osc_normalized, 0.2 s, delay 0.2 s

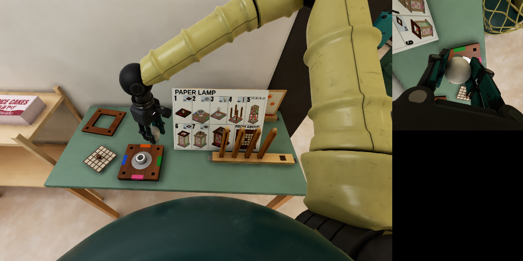R 543 32 233, -1 -1 -100, -69 72 0, 41. Base. Head -15 52. Camera 123 -20 745, 60 -16 -78, -25 -97 0

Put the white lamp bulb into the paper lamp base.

[0.042, 0.188, -0.209, 0.001, 0.009, 0.122, 0.34, 0.000, 0.000, 0.000, 0.000, 0.000]
